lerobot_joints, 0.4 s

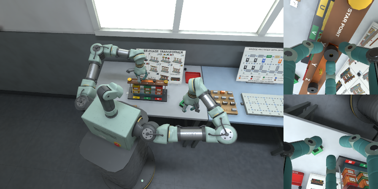R joints 128 74 -104 127 -114 128 91, 333 -360 249, 1 0 -100, -13 99 0, 33, tips 0 -25 146, 21 12 147, -21 13 146. L joints 110 20 -100 100 -104 102 117, 470 50 202, 0 0 -100, 31 95 0, 31, tips 0 24 147, 20 -11 146, -20 -12 147. Torso joints 316. Base. Camera -287 -358 1175, 52 28 -81, 43 -90 -3
{"right_j1.pos": 128.5, "right_j2.pos": 73.8, "right_j3.pos": -103.5, "right_j4.pos": 126.6, "right_j5.pos": -113.5, "right_j6.pos": 127.9, "right_j7.pos": 90.6, "right_grip.pos": 23, "right_thumb_x.pos": 0.0, "right_thumb_y.pos": -24.7, "right_thumb_z.pos": 146.2, "right_index_x.pos": 21.4, "right_index_y.pos": 12.1, "right_index_z.pos": 146.6, "right_middle_x.pos": -20.7, "right_middle_y.pos": 12.6, "right_middle_z.pos": 146.5, "left_j1.pos": 110.1, "left_j2.pos": 20.5, "left_j3.pos": -99.6, "left_j4.pos": 99.6, "left_j5.pos": -103.8, "left_j6.pos": 101.8, "left_j7.pos": 117.2, "left_grip.pos": 22, "left_thumb_x.pos": 0.0, "left_thumb_y.pos": 23.6, "left_thumb_z.pos": 146.6, "left_index_x.pos": 20.1, "left_index_y.pos": -11.3, "left_index_z.pos": 146.4, "left_middle_x.pos": -20.1, "left_middle_y.pos": -11.9, "left_middle_z.pos": 146.5, "t1.pos": 316.1, "forward.pos": 0.0, "left.pos": 0.0, "turn_left.pos": 0.0}

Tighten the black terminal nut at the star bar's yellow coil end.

{"right_j1.pos": 128.5, "right_j2.pos": 73.8, "right_j3.pos": -103.5, "right_j4.pos": 126.6, "right_j5.pos": -113.5, "right_j6.pos": 127.9, "right_j7.pos": 90.6, "right_grip.pos": 23, "right_thumb_x.pos": 0.0, "right_thumb_y.pos": -23.9, "right_thumb_z.pos": 146.2, "right_index_x.pos": 21.3, "right_index_y.pos": 12.0, "right_index_z.pos": 147.1, "right_middle_x.pos": -20.7, "right_middle_y.pos": 12.8, "right_middle_z.pos": 146.5, "left_j1.pos": 107.8, "left_j2.pos": 20.7, "left_j3.pos": -96.4, "left_j4.pos": 99.6, "left_j5.pos": -107.7, "left_j6.pos": 105.5, "left_j7.pos": 163.8, "left_grip.pos": 12, "left_thumb_x.pos": 0.0, "left_thumb_y.pos": 15.6, "left_thumb_z.pos": 146.7, "left_index_x.pos": 14.2, "left_index_y.pos": -8.2, "left_index_z.pos": 146.5, "left_middle_x.pos": -14.2, "left_middle_y.pos": -7.6, "left_middle_z.pos": 146.6, "t1.pos": 316.1, "forward.pos": 0.0, "left.pos": 0.0, "turn_left.pos": 0.0}
